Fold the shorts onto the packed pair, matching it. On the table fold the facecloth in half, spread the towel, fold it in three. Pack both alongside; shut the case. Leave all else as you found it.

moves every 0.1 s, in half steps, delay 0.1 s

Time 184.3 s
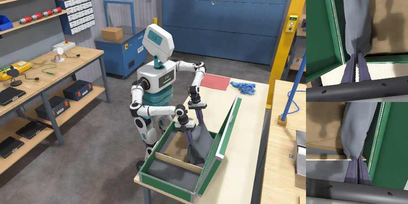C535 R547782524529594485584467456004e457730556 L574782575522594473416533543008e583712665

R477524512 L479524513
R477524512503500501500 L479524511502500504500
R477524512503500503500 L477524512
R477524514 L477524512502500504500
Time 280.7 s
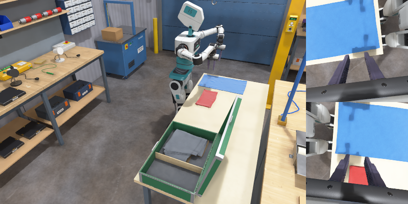C535 R639779790507599512588500453043e588720723 L667779843493599488412500547044e687715925

R467560516 L465560515
R467560516 L465560515
R465560515 L465560515500502500500
R465560515498500501500 L464560517
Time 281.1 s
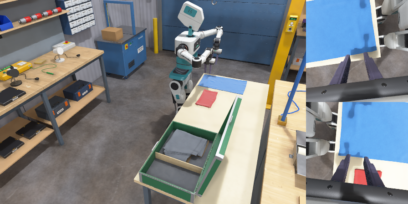C535 R632793794507599512588500453039e587727722 L660793846494599488412500547040e687720925

R467560516 L466560516
R467560516 L465560515
R465560515e493530499 L465560515
R465560515e494532500 L465560515
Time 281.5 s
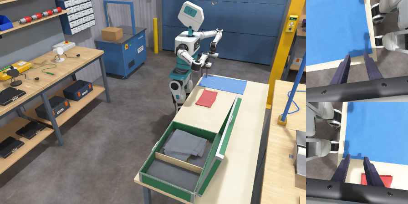C535 R624806797506599511588500453039e586735722 L652806850493599488412500547040e688727925

R469560515e498536505 L467560514
R480560510 L479560511
R491558504 L489560505
R496558502 L494558502
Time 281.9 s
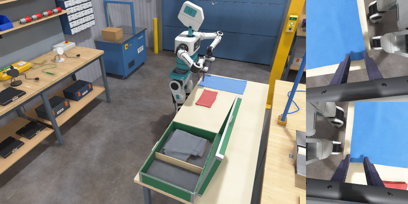C535 R618819800506599511588500453039e586742723 L646819853493599488412500548040e688736923

R498554501 L494554502e498528494
R501534502 L496534502e499516498
Le500504500
R500500500
